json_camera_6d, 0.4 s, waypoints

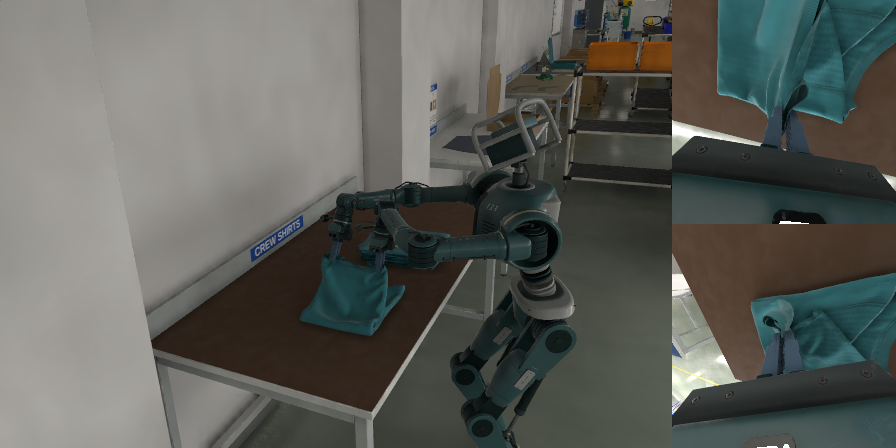R -9 123 2045, -23 97 -1, 40 11 91, 4. L 149 151 1960, -8 95 30, 45 -24 86, 8. Base. Camera 1829, -5 -93 -37
{"right": {"position": [-0.009, 0.123, 2.045], "rotation": [-0.884, -0.208, 0.418, 0.404, 0.106, 0.908], "gripper": 0.004}, "left": {"position": [0.149, 0.151, 1.960], "rotation": [-0.891, -0.204, 0.406, 0.447, -0.240, 0.862], "gripper": 0.008}, "base": [0.000, 0.000, 0.000]}

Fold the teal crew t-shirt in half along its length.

{"right": {"position": [0.004, 0.133, 2.077], "rotation": [-0.885, -0.199, 0.422, 0.415, 0.078, 0.906], "gripper": 0.000}, "left": {"position": [0.162, 0.161, 1.993], "rotation": [-0.890, -0.209, 0.406, 0.444, -0.190, 0.876], "gripper": 0.008}, "base": [0.000, 0.000, 0.000]}
